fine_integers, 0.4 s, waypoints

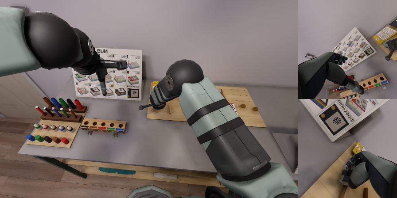R 595 -150 805, 6 -2 -100, 97 -22 6, 6, tips 14 25 89, 16 51 91, 5 37 55, -8 32 50. L 476 62 1153, 0 0 -100, -100 0 0, 81, tips 13 10 103, 18 -89 104, 3 -89 105, -11 -90 102. Base. Camera 128 -16 1458, 62 -13 -77, -21 -98 0
59513,-14982,80497,24101,19329,600,572,1403,2544,8946,1564,5075,9137,505,3679,5521,-826,3156,4954,47573,6164,115263,22212,-22211,-20,8060,1261,1029,10332,1775,-8900,10427,336,-8949,10526,-1056,-9013,10209,0,0,0

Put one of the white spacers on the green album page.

59544,-14947,81477,24109,19345,574,368,1504,2549,8946,1525,4804,8968,503,3677,5581,-828,3148,4952,47663,6145,115221,22220,-22220,-32,8060,1260,1028,10332,1776,-8900,10427,336,-8949,10526,-1057,-9013,10209,-17,-1,1
